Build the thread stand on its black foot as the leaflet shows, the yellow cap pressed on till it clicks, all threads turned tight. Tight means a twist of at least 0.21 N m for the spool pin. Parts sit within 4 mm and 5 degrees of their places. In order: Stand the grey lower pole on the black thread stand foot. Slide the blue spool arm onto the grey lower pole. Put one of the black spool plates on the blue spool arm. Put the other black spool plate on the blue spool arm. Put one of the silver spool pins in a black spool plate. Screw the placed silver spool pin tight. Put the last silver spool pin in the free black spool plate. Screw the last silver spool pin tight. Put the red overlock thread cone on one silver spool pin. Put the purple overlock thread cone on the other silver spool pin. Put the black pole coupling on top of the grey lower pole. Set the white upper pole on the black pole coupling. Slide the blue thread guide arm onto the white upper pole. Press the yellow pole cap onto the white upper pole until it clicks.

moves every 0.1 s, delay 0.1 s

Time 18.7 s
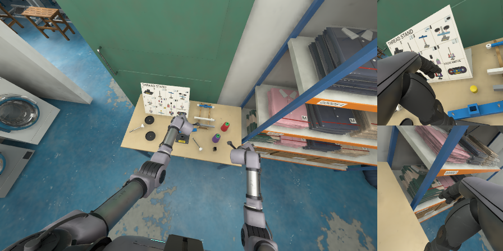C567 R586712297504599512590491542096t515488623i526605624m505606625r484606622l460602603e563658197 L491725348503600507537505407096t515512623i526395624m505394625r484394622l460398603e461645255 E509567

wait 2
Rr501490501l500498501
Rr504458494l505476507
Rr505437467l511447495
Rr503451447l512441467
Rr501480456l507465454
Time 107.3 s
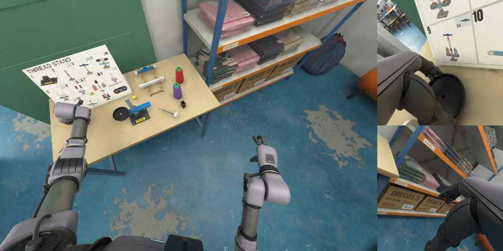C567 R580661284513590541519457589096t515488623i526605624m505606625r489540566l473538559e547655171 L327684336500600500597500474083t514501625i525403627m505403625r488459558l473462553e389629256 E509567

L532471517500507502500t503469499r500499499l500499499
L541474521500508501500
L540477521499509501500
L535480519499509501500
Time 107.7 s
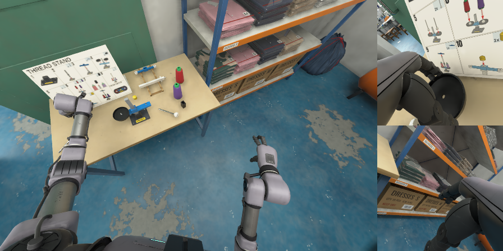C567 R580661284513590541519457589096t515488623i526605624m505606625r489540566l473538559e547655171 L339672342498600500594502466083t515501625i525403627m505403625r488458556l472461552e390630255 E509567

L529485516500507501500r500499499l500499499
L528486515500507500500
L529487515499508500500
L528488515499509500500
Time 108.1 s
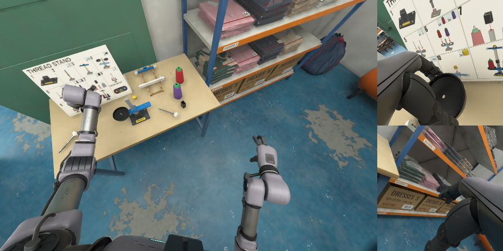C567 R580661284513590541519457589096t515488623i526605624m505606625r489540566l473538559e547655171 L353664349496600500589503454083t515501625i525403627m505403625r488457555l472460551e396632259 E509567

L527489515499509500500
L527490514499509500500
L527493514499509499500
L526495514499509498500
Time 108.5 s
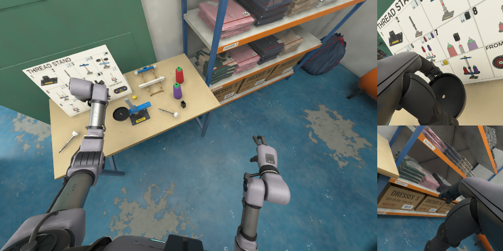C567 R580661284513590541519457589096t515488623i526605624m505606625r489540566l473538559e547655171 L365659356496600499582503443083t515501625i525403627m505403625r488457555l472460551e403633264 E509567

L525497513499510498500
L526498512500510497500
L527500512500509497500
L527500511500508497500
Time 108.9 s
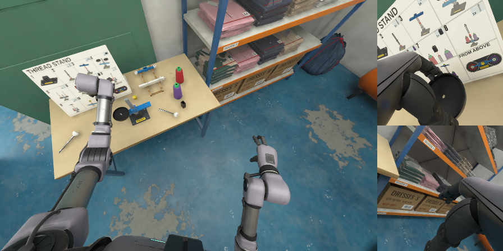C567 R580661284513590541519457589096t515488623i526605624m505606625r489540566l473538559e547655171 L377658362499600498573500431083t515501625i525403627m505403625r488457555l472460551e409633268 E509567

L528500511500508497500
L528499510500508497500
L529499509500508497500
L530498507500508498500
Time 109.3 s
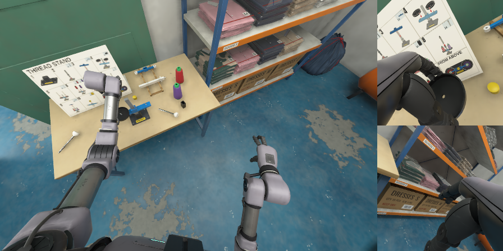C567 R580661284513590541519457589096t515488623i526605624m505606625r489540566l473538559e547655171 L390658366503600498563497423083t515501625i525403627m505403625r488457555l472460551e416633271 E509567

L530498506500508498500
L530497505500507498500
L531496504501508498500
L531495502501508499500
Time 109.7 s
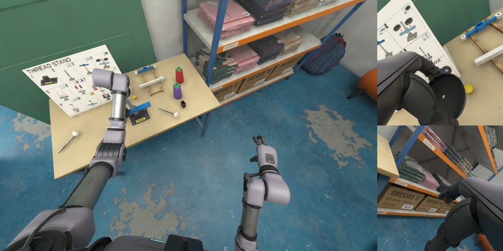C567 R580661284513590541519457589096t515488623i526605624m505606625r489540566l473538559e547655171 L403657369505600498554495416083t515501625i525403627m505403625r488457555l472460551e423633273 E509567

L532495500501509499500
L531495498501510499500
L530495495501510500500
L529495491501510500500
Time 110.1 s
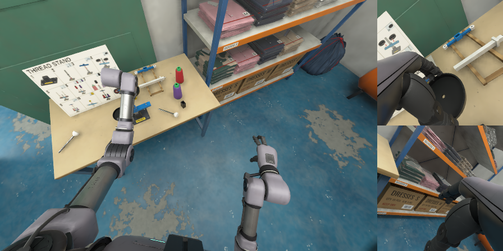C567 R580661284513590541519457589096t515488623i526605624m505606625r489540566l473538559e547655171 L417654369506600499541496409083t515501625i525403627m505403625r488457555l472460551e430635272 E509567

L529495487501511501500
L525495482501512501500
L521496478501513502500
L516498475501513502500
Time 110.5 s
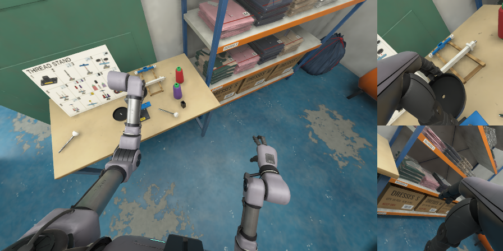C567 R580661284513590541519457589096t515488623i526605624m505606625r489540566l473538559e547655171 L429652364505600500525499403083t515501625i525403627m505403625r488457555l472460551e436640268 E509567

L513500474500512502500
L508506481500509502500
L503511490500505501500
L501509497
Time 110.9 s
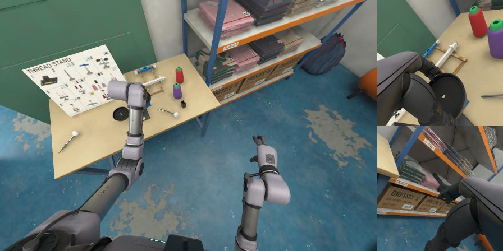C567 R580661284513590541519458589096t515488623i526605624m505606625r489540566l473538559e547655171 L435653354501600501509501400083t515501625i525403627m505403625r488457555l472460551e438645260 E509567

L500504499
L500501500
hold
hold
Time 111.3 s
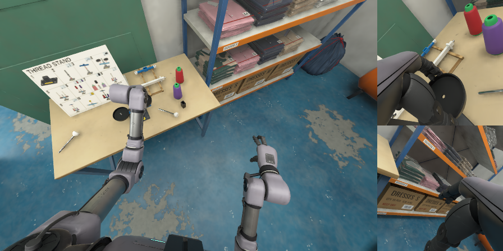C567 R580661284513590541519457589096t515488623i526605624m505606625r489540566l473538559e547655171 L435655353501600501507501400083t515501625i525403627m505403625r488457555l472460551e437647258 E509567

hold
L500504500500500499500
L500507500
L500508500500500499500
L500507500
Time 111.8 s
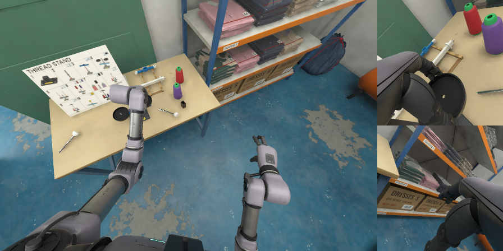C567 R580661284513590541519457589096t515488623i526605624m505606625r489540566l473538559e547655171 L435657353502600501507500400083t515501625i525403627m505403625r488457555l472460551e437647257 E509567

L500505500
hold
hold
hold
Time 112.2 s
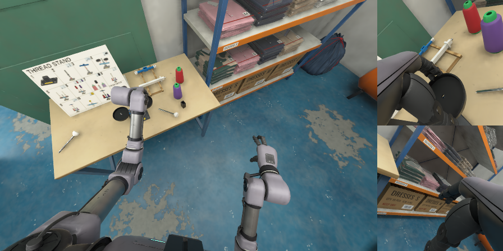C567 R580661284513590541519457589096t515488623i526605624m505606625r489540566l473538559e547655171 L435659353502600501507500400083t515501625i525403627m505403625r488457555l472460551e437647257 E509567

hold
L499501500
L499503500
L500505500t502470499i499516502
L500505500
L500505500
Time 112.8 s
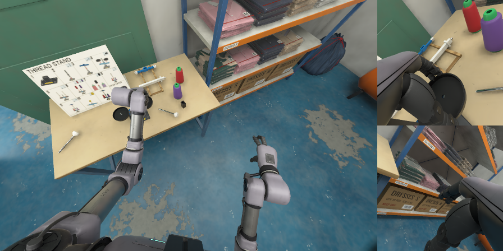C567 R580661284513590541519457589096t515488623i526605624m505606625r489540566l473538559e547655171 L435660353502600501507500400083t515501625i525403627m505403625r488457555l472460551e436648256 E509567

L500505500
L500505500
L500505500
L500505500
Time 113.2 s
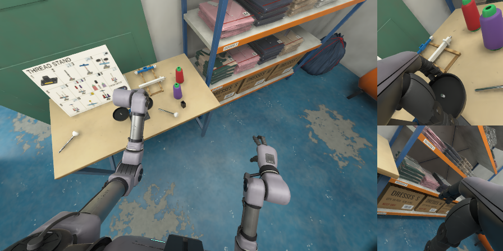C567 R580661284513590541519457589096t515488623i526605624m505606625r489540566l473538559e547655171 L435663353502600501507500400083t515501625i525403627m505403625r488457555l472460551e436648255 E509567

L500504500
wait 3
Lt501485501i499508501m500509500
Lt499500500i500501500m500501500
Lt500501500i500499500m500499500
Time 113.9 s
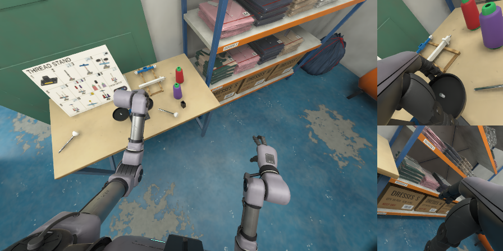C567 R580661284513590541519457589096t515488623i526605624m505606625r489540566l473538559e547655171 L435664353502600501507500400084t515502625i525404627m505403625r488457555l472460551e436649255 E509567

Li500499500
Li500499500m500499500
Lt500500501m500499500
Lt500503500i500498499m500496500
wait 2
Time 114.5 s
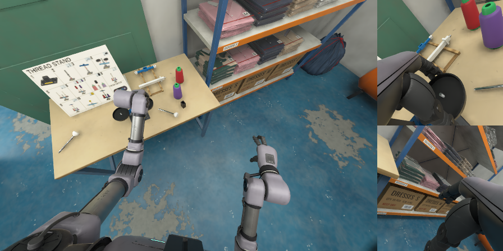C567 R580661284513590541519457589096t515488623i526605624m505606625r489540566l473538559e547655171 L435664353502600501507500400090t515505625i525401626m505400625r488457555l472460551e436649254 E509567

Lt500503499i500497499m500498500r500502504l500501504
Li500497499m500499500r500501505l501502505
Lr500501505l501502506
Lt500502500i500499500r500501505l500501504
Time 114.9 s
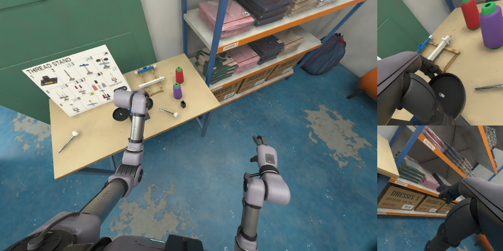C567 R580661284513590541519457589096t515488623i526605624m505606625r489540566l473538559e547655171 L435664353502600501507500400096t515508624i526398625m505396625r488458559l473461554e436649254 E509567

Lr500501505l500500503
Lr500501504l500500502
hold
hold
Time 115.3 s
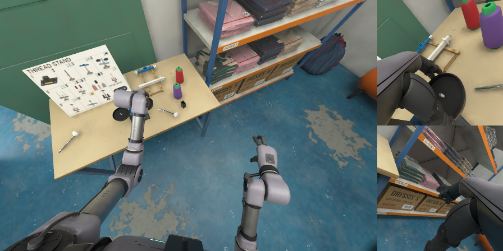C567 R580661284513590541519457589096t515488623i526605624m505606625r489540566l473538559e547655171 L435664353502600501507500400096t515510624i526396625m505396625r489460565l473462559e436649254 E509567

hold
L500489500t500502500i500498500m500498500
L500478500
L500471501m500498500
L500471500500500499500t500498501i500501500m500502500
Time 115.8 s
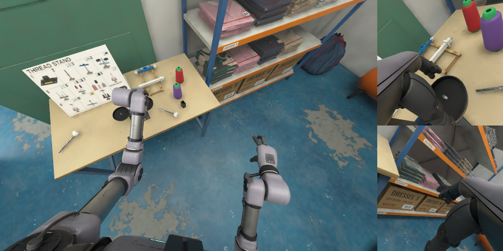C567 R580661284513590541519457589096t515488623i526605624m505606625r489540566l473538559e547655171 L435659353502600501507501400096t515512623i526396625m505395625r489460566l473462559e436648256 E509567

L503479500500501499500m500502500
L507491499499503498500t500496501i500501500m500501500
L509499499499504498500i500500499m500503500
L509503499499503498500t500493502
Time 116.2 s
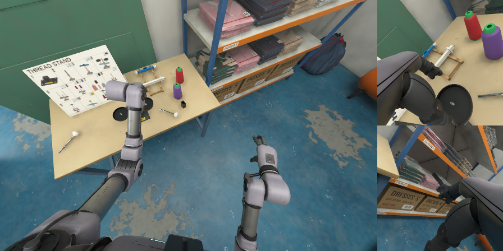C567 R580661284513590541519457589096t515488623i526605624m505606625r489540566l473538559e547655171 L437650353504600501505500400095t515509624i525401626m505396625r489460566l473462559e437645260 E509567

L509505499500503498500t500498500i501495498m500501500
L509505500500504498500t500496500i500497498m500503500
L508505500499504498500m500505500
L508505499499503498500t500497499i500499498m500505500
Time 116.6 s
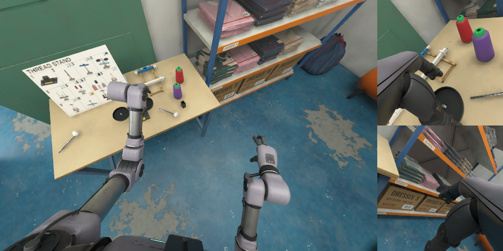C567 R580661284513590541519457589096t515488623i526605624m505606625r489540566l473538559e547655171 L441652352507600500499500400088t515504625i525403627m505399625r489460566l473462559e438646259 E509567

L509505499500503497500t500497500i500502498m500505500
L509505499500503497500t500496500i500505498m500505500
L508505499500504498500t500495500i500502499m500505500
L508505500500504498500i500503500m500505500
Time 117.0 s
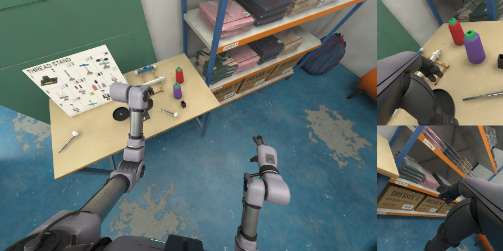C567 R580661284513590541519457589096t515488623i526605624m505606625r489540566l473538559e547655171 L445654352510599498495499400078t515500625i525407625m505406625r489460566l473462559e439646259 E509567

L508505500499503498500t500496500i499506500m500505500
L509506499499503498500t500494500i500505500m500503500
L509505499500503498500t500484499i499509500m500507499r500500498l500500498
L508505499500504498500t500499500i500502500m500502500r500500501l500500501
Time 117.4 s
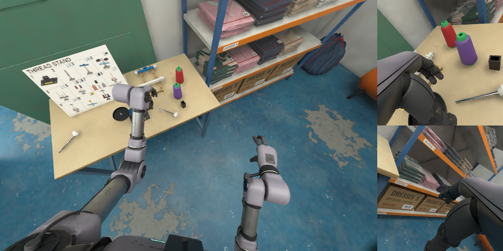C567 R580661284513590541519457589096t515488623i526605624m505606625r489540566l473538559e547655171 L449657352513599497489498401067t515494624i524412625m505412625r489460566l473462559e440647258 E509567

L508505499500504498500t500501500i500504500m500504500r500500501l500500501
L508505500500503498500t500498500m500502500
L509505500500503498500t501484499i499507500m500506500r500500498l500500498
L509505499499503498500t500499500i500502500m500502500r500501500l500501500
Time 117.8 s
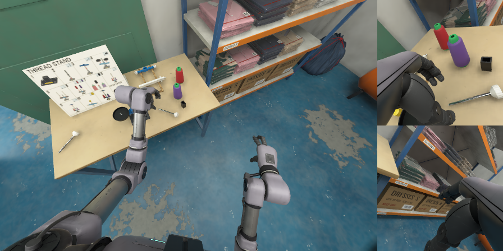C567 R580661284513590541519457589096t515488623i526605624m505606625r489540566l473538559e547655171 L452659351516599496484499401056t515488624i524418625m505417625r489460566l473462559e441647257 E509567

L509506499499503498500t500501500i500504500m500504500r500500501l500500501
L508506499500504498500t499501500i500505500m500505500r500500501l500500501
L509506499500504497500t500496500
L511506499500504497500t500496500i500505500m500504500
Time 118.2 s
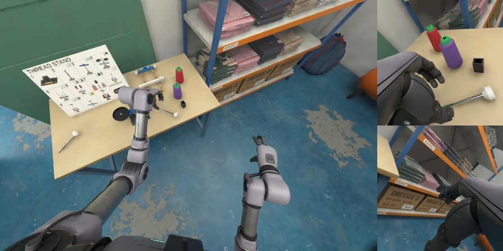C567 R580661284513590541519457589096t515488623i526605624m505606625r489540566l473538559e547655171 L456661351518598495478499402046t515483624i523423625m505422625r489460566l473463560e442647257 E509567

L514508499499506496500t500496500i500504500m500504500
L518511499499508496500t500497500i500503500m500504500
L521516499499508495500t500494499i500503499r500500499l500500499
L523520498499508495500t501485496i499508498m500507498r500500497l500500498
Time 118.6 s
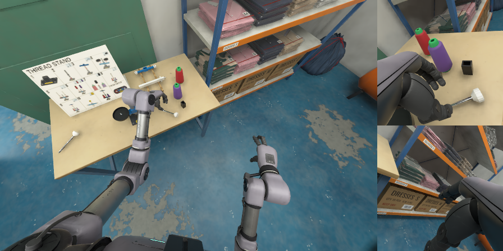C567 R580661284513590541519457589096t515488623i526605624m505606625r489540566l473538559e547655171 L463665350523597492470499405035t515478624i523429625m505428625r489460566l473463560e444647257 E509567

L515522498500505497500t500501500i500499500m500499500r500500501l500500501
L507521499500502498500t500496500i500502501m500503500r500499500l500499500
L502513499t499507502i500496501m500498501r500500502l500500501
L501505500
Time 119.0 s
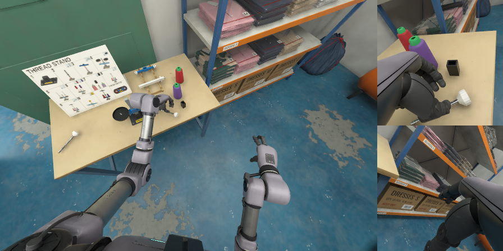C567 R580661284513590541519457589096t515488623i526605624m505606625r489540566l473538559e547655171 L470674350527596489462500408027t515472623i522431625m505430625r489460565l473462559e446648255 E509567

L500501500
hold
hold
L500500500
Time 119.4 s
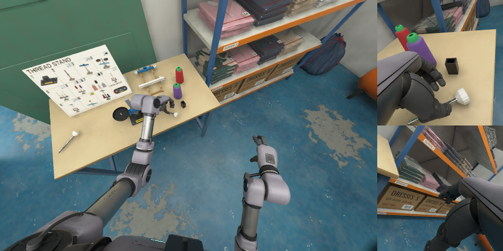C567 R580661284513590541519457589096t515488623i526605624m505606625r489540566l473538559e547655171 L470675350528595489462500407032t515476624i523429625m505430625r489460566l473463559e446648255 E509567

L501502500
L502509500
L502516499501500501500t500498500i500501500m500501500
L502518498i500501500m500501500
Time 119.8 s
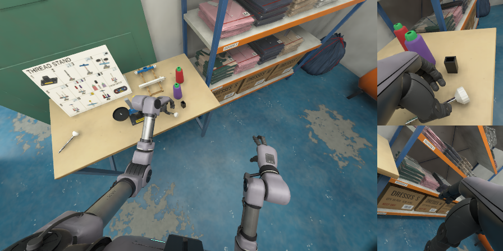C567 R580661284513590541519457589096t515488623i526605624m505606625r489540566l473538559e547655171 L470678350527596489462500408032t515476624i523429625m505430625r489460566l473463559e446648254 E509567

L502516499t501493499i500503500m500502500r500500498l500500499
L501514500t500498500i500502500r500500499l500499500
L501512500i500499500m500500501l500500501
L501507499t500495499i500502499m500503499l500500499
